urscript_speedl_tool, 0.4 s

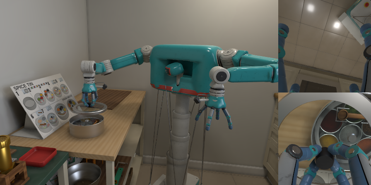R -272 356 1059, 0 100 0, -75 0 -66, 18, tips 0 -16 123, 16 0 123, 0 16 123, -16 0 123. L 336 344 805, 0 100 0, -81 0 59, 126, tips 0 73 123, 73 0 123, 0 -73 123, -73 0 123. Base. Camera 492, 1 26 97, 100 -2 0

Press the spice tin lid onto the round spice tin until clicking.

speedl(in_tool([0.098, 0.106, 0.031, -0.01, 0.00, -0.06]), a=5) # right
rq_move(248) # right
set_thumb([0.000, 0.000, 0.000]) # right
set_index([0.003, 0.000, 0.000]) # right
set_middle([0.000, 0.000, 0.000]) # right
set_ring([0.000, 0.000, 0.003]) # right
speedl(in_tool([0.001, 0.000, 0.000, 0.00, 0.00, 0.00]), a=5) # left
rq_move(0) # left
set_thumb([0.000, 0.000, 0.000]) # left
set_index([0.000, 0.000, 0.000]) # left
set_middle([0.000, 0.000, 0.000]) # left
set_ring([0.000, 0.000, 0.000]) # left
set_base([0.000, 0.000, 0.000])
